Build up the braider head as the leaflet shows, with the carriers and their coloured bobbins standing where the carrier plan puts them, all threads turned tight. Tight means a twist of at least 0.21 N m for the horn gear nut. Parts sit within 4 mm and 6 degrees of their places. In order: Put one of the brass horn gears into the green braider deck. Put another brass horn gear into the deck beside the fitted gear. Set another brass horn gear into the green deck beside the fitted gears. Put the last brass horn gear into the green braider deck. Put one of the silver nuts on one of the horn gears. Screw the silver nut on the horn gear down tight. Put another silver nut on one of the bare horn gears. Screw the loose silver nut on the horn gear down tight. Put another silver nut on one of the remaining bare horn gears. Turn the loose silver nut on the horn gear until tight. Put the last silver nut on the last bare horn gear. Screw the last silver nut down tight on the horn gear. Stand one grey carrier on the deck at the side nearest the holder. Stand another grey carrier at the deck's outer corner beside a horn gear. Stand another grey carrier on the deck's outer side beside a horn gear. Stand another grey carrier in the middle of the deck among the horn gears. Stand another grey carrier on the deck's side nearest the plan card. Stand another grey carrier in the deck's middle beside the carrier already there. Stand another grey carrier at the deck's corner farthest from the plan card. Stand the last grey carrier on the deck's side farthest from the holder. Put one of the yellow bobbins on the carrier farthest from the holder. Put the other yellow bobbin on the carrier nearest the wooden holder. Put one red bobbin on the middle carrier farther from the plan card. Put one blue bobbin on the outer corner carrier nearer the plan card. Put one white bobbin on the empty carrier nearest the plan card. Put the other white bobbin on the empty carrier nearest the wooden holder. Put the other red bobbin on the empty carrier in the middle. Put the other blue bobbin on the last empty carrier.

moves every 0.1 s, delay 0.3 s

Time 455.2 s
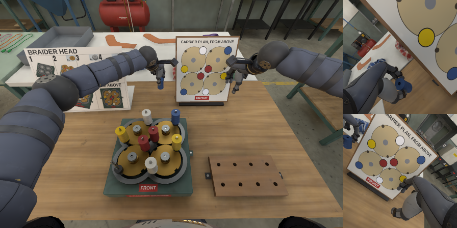C552 R564599370500600500496500600051t515514625i524579626m506579625r490540566l478539559e622550286 L484616400500600501479501402025t515475624i525435626m506435625r490459557l479459552e426561318 E500552

L492472468499520500500
L493472468499520500500e473489487
L493471468499519499500e475486487
L493471468499519499500e477488487
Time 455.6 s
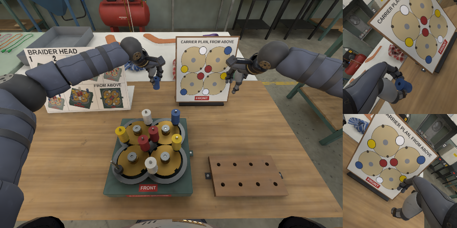C552 R564599370500600500496500600051t515514625i524579626m506579625r490540566l478539559e621550286 L481603386500600501452500413025t515475625i524435626m506436625r490458556l478458551e409557313 E500552

L492472468499520500500
L492474468499520500500
L492478466500520500500
L491484464500520500500
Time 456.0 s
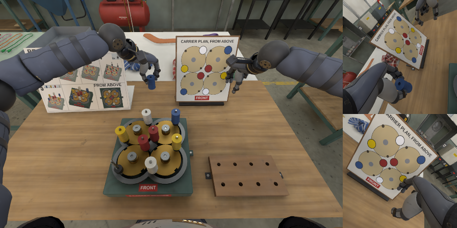C552 R564598370500600500496500600051t515514625i524579626m506579625r490540566l478539559e622549287 L477591372500600501428500430025t515476625i524435626m506436625r490458556l478458551e398551307 E500552

L490490462499520500500
L490495460499520500500
L490498459499519500500e482501483
L490499458499519500500
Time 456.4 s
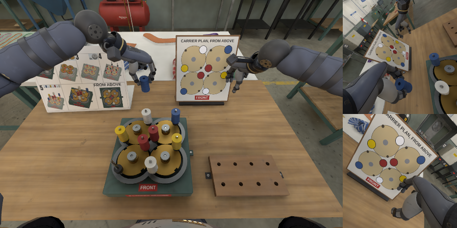C552 R564598370500600500496500600051t515514625i524579626m506579625r490540566l478539559e621550286 L473582356500600501411500454025t515476625i524435626m506436625r490458556l478458551e390550301 E500552

L490500458499520500500
L490500458499520500500
L490500458499520500500
L490500459499519500500
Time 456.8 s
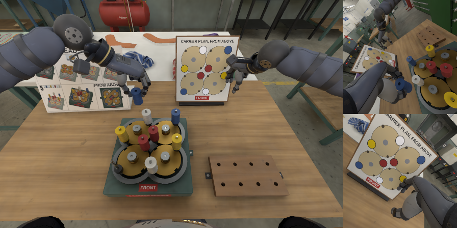C552 R564598370500600500496500600051t515514625i524579626m506579625r490540566l478539559e622550287 L468582336500600501401500486025t515476625i524435626m506436625r490458556l478458551e380551292 E500552

L490500459499519500500e489500485
L490499458499520500500e491498486
L490499458499520500500e492500487
L490500458499520500500e492500487
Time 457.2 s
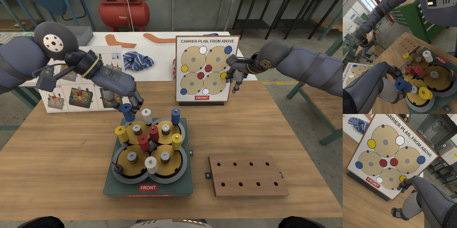C552 R564598370500600500496500600051t515514625i524579626m506579625r490540566l478539559e622550286 L465582320500600501401500511025t515476625i524435626m506436625r490458556l478458551e376553287 E500552

L490501459499519500500
L491500461499518500500
L492501466499516500500
L493503473499513500500
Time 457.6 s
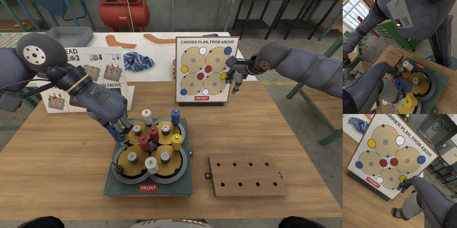C552 R564599370500600500496500600051t515514625i524579626m506579625r490540566l478539559e621550286 L460583302500600501408499540025t515476625i524435626m506436625r490458556l478458551e372553280 E500552

L496503483499509500500
L498502491
hold
hold
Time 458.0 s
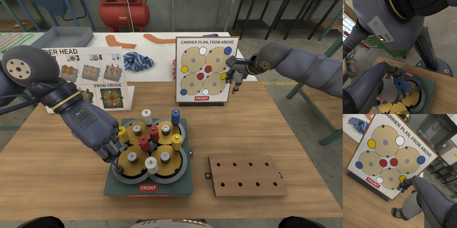C552 R564599370500600500496500600051t515514625i524579626m506579625r490540566l478539559e622550287 L457584288500600501419500559025t515476625i524435626m506436625r490458556l478458551e369554276 E500552

L500500500500501500500
hold
hold
L501501501499500500500t504474492i498516495m500510496
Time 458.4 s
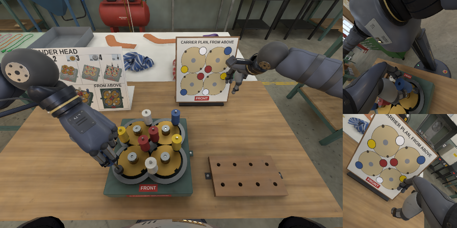C552 R564599370500600500496500600051t515514625i524579626m506579625r490540566l478539559e621550286 L456584287500600500421500561025t515476625i524435626m506436625r490458556l478458551e369554275 E500552

L501502501498500501500
L501504501
L502506502498500501500
L501510501
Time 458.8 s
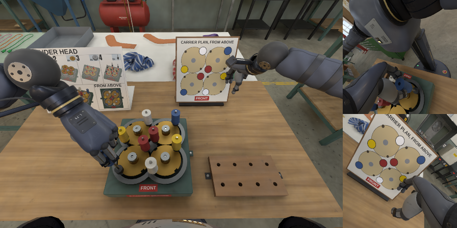C552 R564599370500600500496500600051t515514625i524579626m506579625r490540566l478539559e622550287 L457585287500600499421500561025t515476625i524435626m506436625r490458556l478458551e369554275 E500552

L500514500
L500520500
L500525499
L500527499
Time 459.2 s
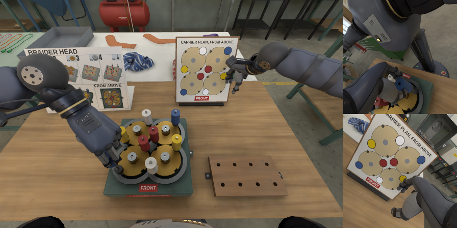C552 R564599370500600500496500600051t515514625i524579626m506579625r490540566l478539559e621550286 L457588287498600497421501561025t515476625i525436626m507436625r490458556l478458551e370556277 E500552

L500525500e498505496
L500518500
L500509500
hold
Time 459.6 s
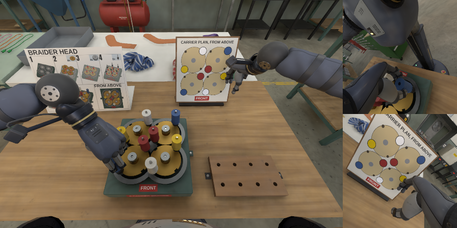C552 R564599370500600500496500600051t515514625i524579626m506579625r490540566l478539559e622550286 L457599287499600497421501562025t515476625i525436626m507436625r490458556l478458551e370560275 E500552

L500501500
hold
hold
Lt503480494i497512496m499507497
Lt501493499i499504499m500503499
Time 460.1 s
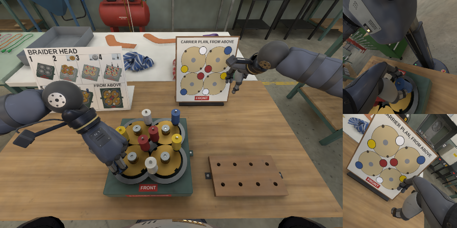C552 R564599370500600500496500600051t515514625i524579626m506579625r490540566l478539559e621550287 L457603287499600497421501561025t515476625i525436626m507436625r490458556l478458551e369560275 E500552

Lt500501500i500499500m500499500
Lt500502500i500498500m501498500
Lt500503500i500497500m500496500
Lt500504500i500496500m500496500
Lt500511499i500486499m500487500r500500503l500501504
Lt500516499i499481499m500481500r500501504l500501503
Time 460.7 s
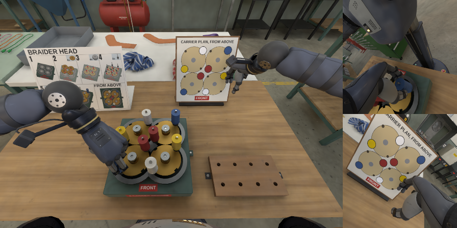C552 R564599370500600500496500600051t515514625i524579626m506579625r490540566l478539559e621550287 L457603287499600497421501561030t515478625i525433626m507434625r490458556l478458551e369560275 E500552

Lt500512500r500502507l501502506
Lt500506500i499492500r500501504l500500503
Lr500499504l500500503
Lr500500502l500500502
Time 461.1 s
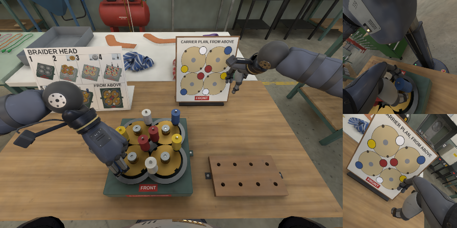C552 R564599370500600500496500600051t515514625i524579626m506579625r490540566l478539559e621550286 L457603287499600497421501561051t515487624i525421625m507422625r490458559l478459553e369560274 E500552

Lr500500502
hold
L500499500r500501501l501500501
L500497500r500501501
L500494500
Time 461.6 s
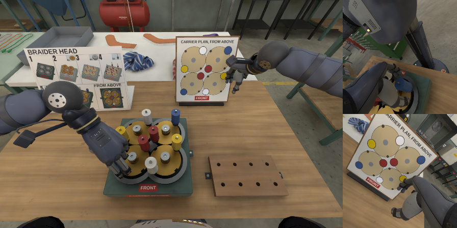C552 R564599370500600500496500600051t515514625i524579626m506579625r490540566l478539559e622550286 L457603287499600497421501561065t515493624i524413625m507413625r490459564l478460558e369560275 E500552

L500487500500499500500r500500501l500501501
L499481502500497500500
L496479505500494500500
L494481509500490500500
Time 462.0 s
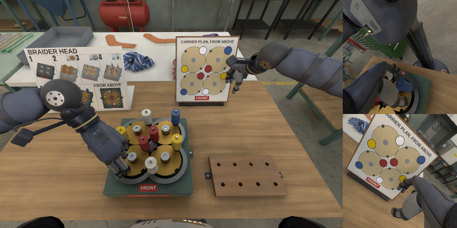C552 R564599370500600500496500600051t515514625i524579626m506579625r490540566l478539559e622550286 L457601287499600497421501561065t515493624i524413625m507413625r490460566l479460559e369560275 E500552

L492486513500486500500
L490491516500483500500
L489493517500482500500
L490493517500482500500
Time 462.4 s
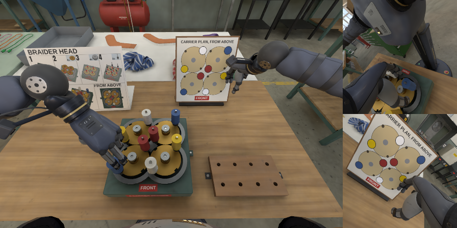C552 R564599370500600500496500600051t515514625i524579626m506579625r490540566l478539559e621550286 L455592291499600497413501549065t515493624i524413625m507413625r490460566l478461560e367556271 E500552

L490493518501481500500
L490493518501481500500
L489493517500481500500
L489494517500481500500
